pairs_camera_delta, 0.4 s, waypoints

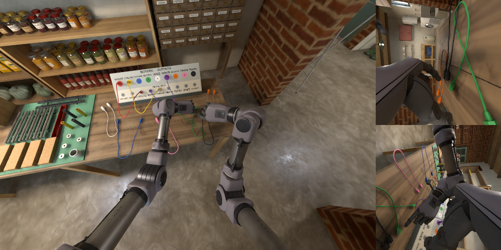R 99 -65 611, -15 -34 93, -99 8 -13, 46, tips 15 5 123, 24 88 125, 5 44 74, -11 41 66, -27 38 60. L 10 -114 797, 24 -33 92, -97 -18 18, 46, tips 15 -4 124, 24 -88 125, 5 -43 74, -11 -40 66, -27 -38 59. Base. Head 0 63. Camera 1538, 0 -45 -89

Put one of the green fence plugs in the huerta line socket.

R: position x=+0 y=+0 z=+0 rotation rx=+0.0 ry=-0.1 rz=+0.0 grip=+1 thumb thumb_x=+0 thumb_y=+0 thumb_z=+0 index index_x=+1 index_y=+0 index_z=+0 middle middle_x=+0 middle_y=+0 middle_z=+0 ring ring_x=+0 ring_y=+0 ring_z=-1 little little_x=+0 little_y=-1 little_z=-1 | L: position x=+15 y=+0 z=+49 rotation rx=+0.2 ry=-0.1 rz=-0.1 grip=-1 thumb thumb_x=+0 thumb_y=+0 thumb_z=-1 index index_x=+0 index_y=+1 index_z=-1 middle middle_x=+0 middle_y=+0 middle_z=+0 ring ring_x=+0 ring_y=+0 ring_z=+0 little little_x=+0 little_y=+0 little_z=+0 | base forward=+0 left=+0 turn_left=+0.0
